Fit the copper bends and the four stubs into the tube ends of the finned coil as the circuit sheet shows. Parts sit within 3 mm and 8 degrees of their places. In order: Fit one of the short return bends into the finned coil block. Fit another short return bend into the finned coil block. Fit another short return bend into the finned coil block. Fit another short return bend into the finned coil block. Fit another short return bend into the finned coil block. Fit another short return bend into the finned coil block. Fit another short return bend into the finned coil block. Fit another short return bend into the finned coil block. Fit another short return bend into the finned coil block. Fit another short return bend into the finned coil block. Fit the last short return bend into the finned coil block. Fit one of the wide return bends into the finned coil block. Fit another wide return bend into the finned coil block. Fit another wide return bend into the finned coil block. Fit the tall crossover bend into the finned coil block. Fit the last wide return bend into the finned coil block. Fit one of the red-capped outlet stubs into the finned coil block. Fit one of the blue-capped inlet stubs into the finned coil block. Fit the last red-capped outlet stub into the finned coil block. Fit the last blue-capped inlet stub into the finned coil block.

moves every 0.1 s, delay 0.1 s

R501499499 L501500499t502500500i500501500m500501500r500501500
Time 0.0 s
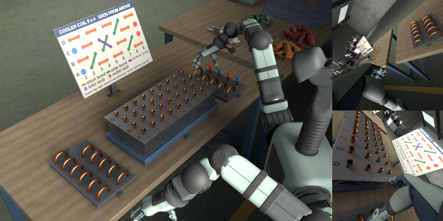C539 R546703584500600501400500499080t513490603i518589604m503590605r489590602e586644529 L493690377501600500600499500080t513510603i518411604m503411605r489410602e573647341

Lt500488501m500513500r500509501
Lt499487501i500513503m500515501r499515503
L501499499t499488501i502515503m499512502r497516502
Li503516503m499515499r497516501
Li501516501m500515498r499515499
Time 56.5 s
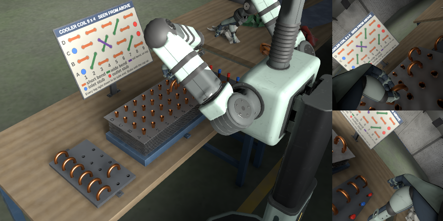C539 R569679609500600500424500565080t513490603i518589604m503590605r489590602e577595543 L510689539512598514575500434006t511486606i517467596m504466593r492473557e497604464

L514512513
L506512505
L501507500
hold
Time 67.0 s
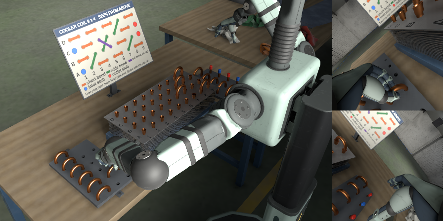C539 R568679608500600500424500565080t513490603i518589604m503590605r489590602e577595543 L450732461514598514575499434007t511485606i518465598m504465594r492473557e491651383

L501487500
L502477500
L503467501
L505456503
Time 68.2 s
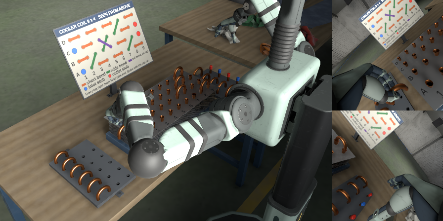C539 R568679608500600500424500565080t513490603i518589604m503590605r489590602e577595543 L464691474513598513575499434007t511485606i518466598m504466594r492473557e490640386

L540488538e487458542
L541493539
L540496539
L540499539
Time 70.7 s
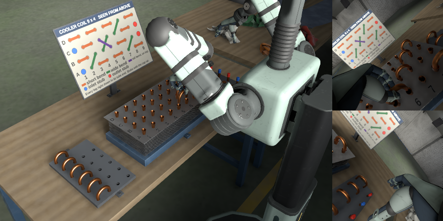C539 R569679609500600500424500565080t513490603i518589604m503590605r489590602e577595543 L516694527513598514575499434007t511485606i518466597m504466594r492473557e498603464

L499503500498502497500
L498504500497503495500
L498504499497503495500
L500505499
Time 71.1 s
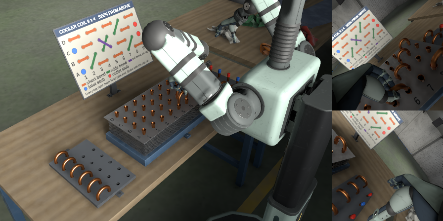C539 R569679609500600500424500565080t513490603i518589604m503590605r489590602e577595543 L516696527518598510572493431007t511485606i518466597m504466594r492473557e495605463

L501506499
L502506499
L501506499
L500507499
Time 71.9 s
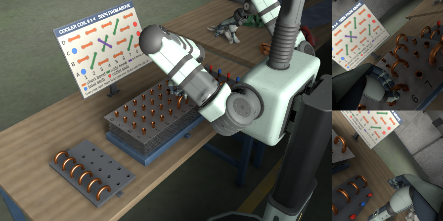C539 R569679609500600500424500565080t513490603i518589604m503590605r489590602e577595543 L515701527521597508572490431007t511485606i518466597m504466593r492473557e493609464

hold
hold
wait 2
Lt500506499i500499500m500499501
Lt502512500m500499502
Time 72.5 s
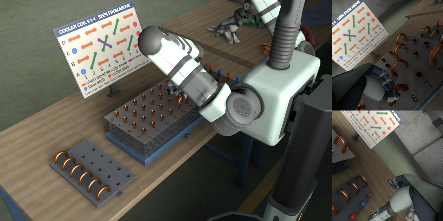C539 R569679609500600500424500565080t513490603i518589604m503590605r489590602e577595543 L516701527523597507571488431007t511485606i518466597m504466593r492473557e492609463

Lt505513499m500498502
Lt503512499m500499501
Lt499508498m500500499
Lt497504499i500501500m500501499
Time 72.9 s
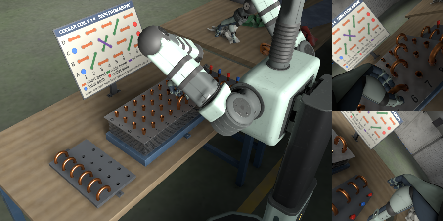C539 R569679609500600500424500565080t513490603i518589604m503590605r489590602e577595543 L515701527523597507571488431021t515498605i518465597m504464595r492473557e492609463

Lt498499500
Lt499495500
hold
Lt500497500
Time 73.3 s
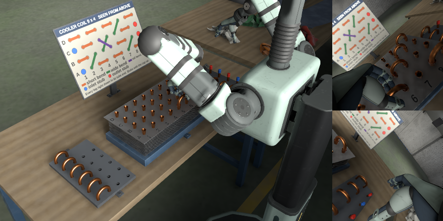C539 R569679609500600500424500565080t513490603i518589604m503590605r489590602e577595543 L516701527523597507571488431021t512500605i518466597m504465594r492473557e493609463

hold
hold
L500491499
L499483498
L494482496
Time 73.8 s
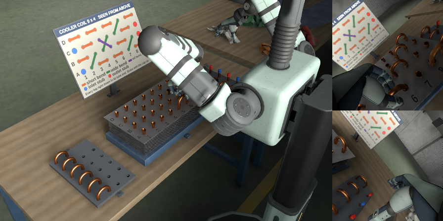C539 R569679609500600500424500565080t513490603i518589604m503590605r489590602e577595543 L515700527523597507571488431019t512497604i518466597m504465594r492473557e493608463

L487485492e492498480
L472489486500500501500e484504470
L459493481501500502500
L451497478
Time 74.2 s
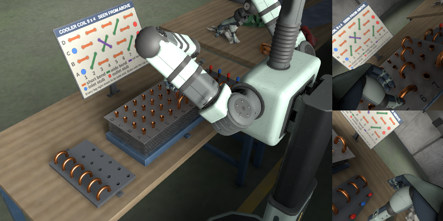C539 R569679609500600499424500565080t513490603i518589604m503590605r489590602e577595543 L509694524522597507571489431019t512497604i518466597m504465594r492473557e490607454

L449500477502500502500
L449502477502499502500
L450502477502499502500
L450503478502499503500e490522461
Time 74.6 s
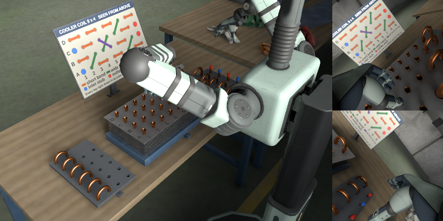C539 R569679608500600500424500565080t513490603i518589604m503590605r489590602e577595543 L488694515519598510572493431019t512497604i518466597m504465594r492473557e482612434

L449505478502499503500
L449507478502500503500
L450507478502500503500
L451508478502499503500
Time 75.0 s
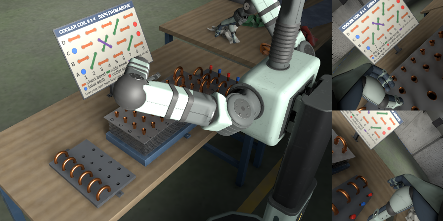C539 R569679608500600500424500565080t513490603i518589604m503590605r489590602e577595543 L466696506516598513573497431019t512497604i518466597m504465594r492473557e479621418

L451509478502499503500
L451510479502499503500
L451511479502499503500
L451514479502500503500
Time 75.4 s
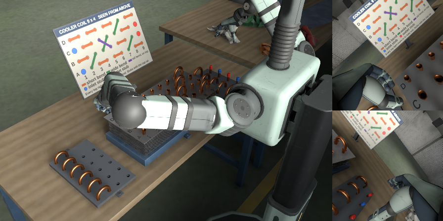C539 R569679608500600500424500565080t513490603i518589604m503590605r489590602e577595543 L444700497512598516573502432019t512497604i518466597m504465594r492473557e479628410

L451515479503500503500e495518501
L452516480503499503500
L453518480502499503500
L455521481502499503500
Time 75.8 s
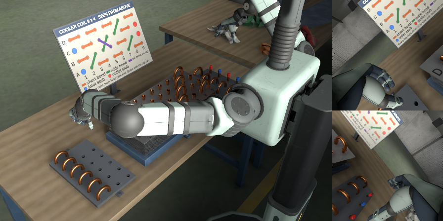C539 R568679608500600500424500565080t513490603i518589604m503590605r489590602e577595543 L422707488508598519574507433019t512497604i518466597m504465594r492473557e477635410

L457524481
L461527483501499502500
L466528486501499503500
L479525491
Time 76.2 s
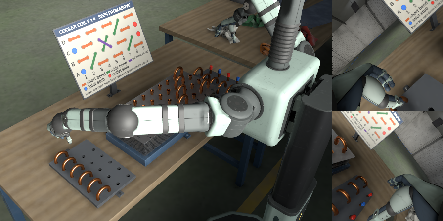C539 R568679608500600500424500565080t513490603i518589604m503590605r489590602e577595543 L403717480505598521574510433019t512497604i518466597m504465594r492473557e474643419

L491519496501500501500
L499510498
hold
hold
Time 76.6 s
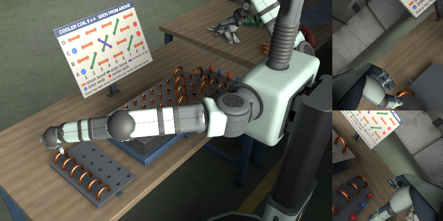C539 R568679608500600500424500565080t513490603i518589604m503590605r489590602e577595543 L397726478504597522574512433019t512497604i518466597m504465594r492473557e473652425

hold
hold
hold
L502498501
hold
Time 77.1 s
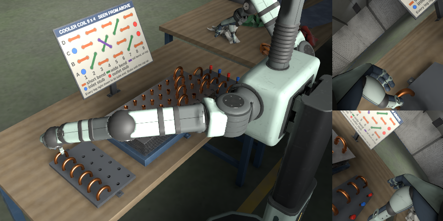C539 R568679608500600500424500565080t513490603i518589604m503590605r489590602e577595543 L397726478504597522574512434019t512497604i518466597m504465594r492473557e473652425

hold
hold
L502502501
L502506502500500501500
L503509502
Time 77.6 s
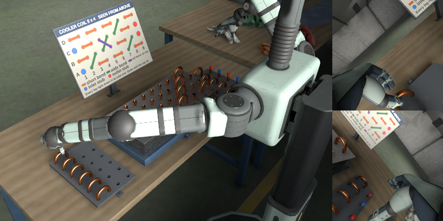C539 R569679608500600500424500565080t513490603i518589604m503590605r489590602e577595543 L397727478504597522574512434019t512497604i518466597m504465594r492473557e473652425

L503510500
L503508499
L504506498
hold
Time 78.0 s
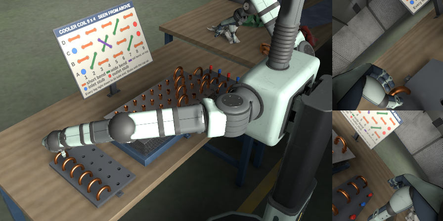C539 R568679608500600500424500565080t513490603i518589604m503590605r489590602e577595543 L398731478503597522574513434019t512497604i518466597m504465594r492473557e473655426

L502500499
hold
hold
Lt500488500
hold
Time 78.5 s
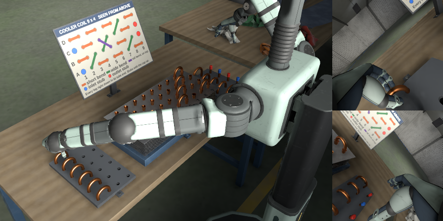C539 R568679608500600500424500565080t513490603i518589604m503590605r489590602e577595543 L398732478503597522574513434019t512497604i518466597m504465594r492473557e473656426

Lt500488500
Lt500491500
Lt500492500
Lt499493500
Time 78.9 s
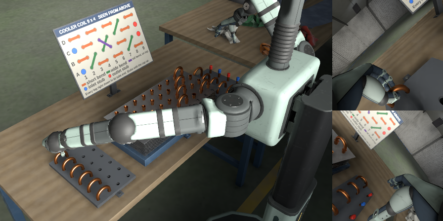C539 R568679608500600500424500565080t513490603i518589604m503590605r489590602e577595543 L398732478503597522574513434008t512486605i518465598m504465594r492473557e473656426

Li499501499m500501499
Lm500502498
Lt499494500m500503497
Li500502498m500504496
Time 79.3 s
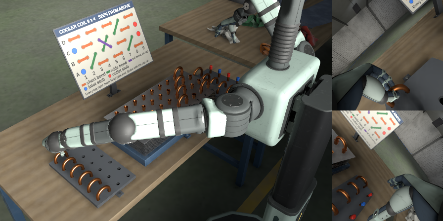C539 R568679608500600500424500565080t513490603i518589604m503590605r489590602e577595543 L398732478503597522574513434007t512484605i517465598m504464595r492473557e473656426

hold
hold
L502493500
L503486500
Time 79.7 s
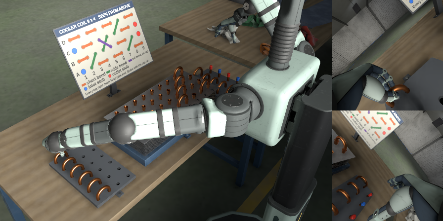C539 R568679608500600500424500565080t513490603i518589604m503590605r489590602e577595543 L398732478503597522574513434007t511485606i518466597m504465594r492473557e473656426

L504475501
L507467503
L515459510
L523455517e504469486
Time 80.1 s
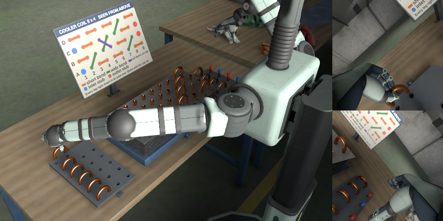C539 R568679608500600500424500565080t513490603i518589604m503590605r489590602e577595543 L399723479503597522574513434007t511485606i518466596m504465593r492473557e473648422

L530457522e506473485
L534461525
L536465528500500500500
L538468530
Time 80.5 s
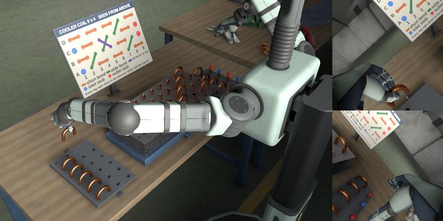C539 R569679608500600500424500565080t513490603i518589604m503590605r489590602e577595543 L410706487503597522574513434007t511485606i518466596m504465593r492473557e476636415

L540472531
L540474531500500500500
L541477532
L542480533
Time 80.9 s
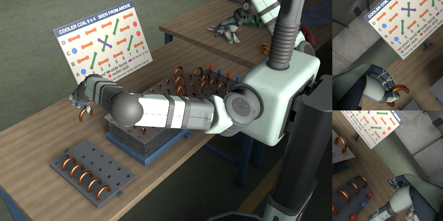C539 R568679608500600500424500565080t513490603i518589604m503590605r489590602e577595543 L426694501502597523574514434007t511485606i518466596m504465593r492473557e478628415

L543483533501500501500e501487519
L544486533e501488523
L544488534e502486529
L544490535e504485534
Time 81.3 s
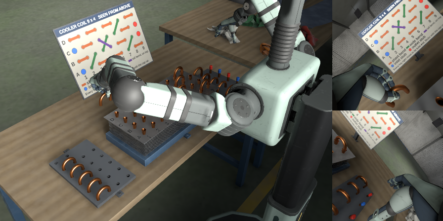C539 R569679608500600500424500565080t513490603i518589604m503590605r489590602e577595543 L443687515502597523574515434007t511485606i518466596m504465593r492473557e478622422

L545493535e505486537
L545496534
L544498534
L544501534500500501500
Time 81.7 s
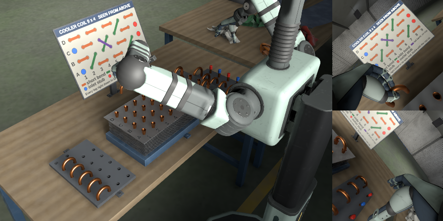C539 R569679609500600500424500565080t513490603i518589604m503590605r489590602e577595543 L462684530502597523574515434007t511485606i518466596m504465593r492473557e481615437

L544505535
L543509534
L536512529501500500500e514506541
L528516522e510511533
